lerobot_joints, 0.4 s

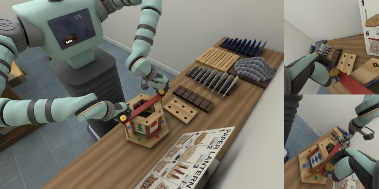R joints 67 50 -70 91 120 -59 -27, 478 -87 200, 1 2 -100, 7 100 2, 19, tips 11 23 104, 20 54 105, 5 54 105. L joints 107 29 -119 91 111 -92 173, 500 132 201, 0 1 -100, -46 -89 -1, 18, tips 13 -23 104, 20 -55 106, 5 -54 105. Torso joints 330. Base. Camera 785 -234 689, -51 44 -74, 70 71 -7
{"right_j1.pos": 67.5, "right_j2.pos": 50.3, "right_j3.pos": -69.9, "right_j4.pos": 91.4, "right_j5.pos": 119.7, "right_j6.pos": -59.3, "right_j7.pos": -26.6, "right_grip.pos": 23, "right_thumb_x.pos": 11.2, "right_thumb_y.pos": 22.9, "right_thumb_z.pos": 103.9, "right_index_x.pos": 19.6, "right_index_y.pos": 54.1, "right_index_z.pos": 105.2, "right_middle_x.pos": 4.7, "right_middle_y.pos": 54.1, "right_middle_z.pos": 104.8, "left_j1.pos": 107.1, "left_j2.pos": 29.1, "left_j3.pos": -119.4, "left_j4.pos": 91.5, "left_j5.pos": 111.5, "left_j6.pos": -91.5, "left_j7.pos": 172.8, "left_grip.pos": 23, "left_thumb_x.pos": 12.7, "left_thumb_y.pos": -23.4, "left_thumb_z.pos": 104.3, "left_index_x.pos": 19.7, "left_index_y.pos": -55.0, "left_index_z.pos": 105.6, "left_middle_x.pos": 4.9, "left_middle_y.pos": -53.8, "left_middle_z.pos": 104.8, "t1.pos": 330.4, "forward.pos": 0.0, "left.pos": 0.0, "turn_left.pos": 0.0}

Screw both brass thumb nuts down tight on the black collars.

{"right_j1.pos": 67.6, "right_j2.pos": 50.4, "right_j3.pos": -70.0, "right_j4.pos": 91.5, "right_j5.pos": 119.4, "right_j6.pos": -58.9, "right_j7.pos": -26.0, "right_grip.pos": 5, "right_thumb_x.pos": 15.9, "right_thumb_y.pos": 52.3, "right_thumb_z.pos": 91.0, "right_index_x.pos": 17.3, "right_index_y.pos": 37.3, "right_index_z.pos": 99.1, "right_middle_x.pos": 4.5, "right_middle_y.pos": 39.3, "right_middle_z.pos": 98.5, "left_j1.pos": 106.9, "left_j2.pos": 30.1, "left_j3.pos": -119.0, "left_j4.pos": 93.2, "left_j5.pos": 108.4, "left_j6.pos": -90.5, "left_j7.pos": 170.7, "left_grip.pos": 5, "left_thumb_x.pos": 18.6, "left_thumb_y.pos": -53.3, "left_thumb_z.pos": 91.3, "left_index_x.pos": 17.2, "left_index_y.pos": -37.2, "left_index_z.pos": 99.4, "left_middle_x.pos": 4.5, "left_middle_y.pos": -40.2, "left_middle_z.pos": 98.7, "t1.pos": 330.5, "forward.pos": 0.0, "left.pos": 0.0, "turn_left.pos": 0.0}
